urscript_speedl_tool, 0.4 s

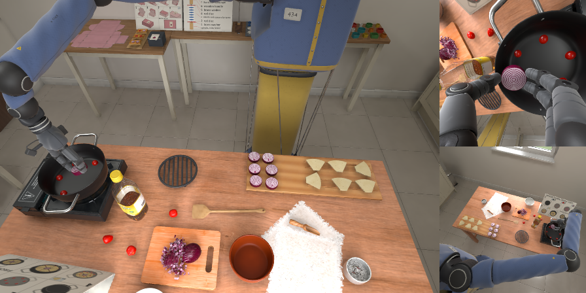R -535 741 536, 22 96 -14, -82 27 51, 46, tips 0 -34 176, 15 34 178, -15 35 178. Base. Camera 970, -2 77 64, 100 3 0

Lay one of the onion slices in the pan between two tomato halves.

speedl(in_tool([0.003, 0.026, 0.096, 0.03, -0.01, 0.00]), a=5)
rq_move(202)
set_thumb([0.000, 0.000, 0.000])
set_index([0.000, 0.000, 0.000])
set_middle([0.000, 0.000, 0.000])
set_base([0.000, 0.000, 0.000])
